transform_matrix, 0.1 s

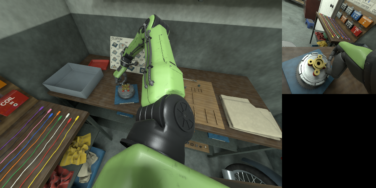R 419 -471 110, -8 7 -99, 51 86 2, 1, tips 18 33 106, 19 55 108, 6 44 66, -10 42 58. Base. Head -66 52. Camera 80 -69 630, 25 -56 -79, -91 -41 0
matrix: -0.858 0.508 -0.077 0.419 0.504 0.861 0.066 -0.471 0.100 0.018 -0.995 0.110; gripper: 0.001; thumb: 0.018 0.033 0.106; index: 0.019 0.055 0.108; middle: 0.006 0.044 0.066; ring: -0.010 0.042 0.058
base: 0.000 0.000 0.000
head: -1.153 0.909

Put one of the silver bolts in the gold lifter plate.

matrix: -0.858 0.508 -0.077 0.419 0.504 0.861 0.067 -0.472 0.100 0.019 -0.995 0.107; gripper: 0.000; thumb: 0.018 0.035 0.105; index: 0.020 0.049 0.105
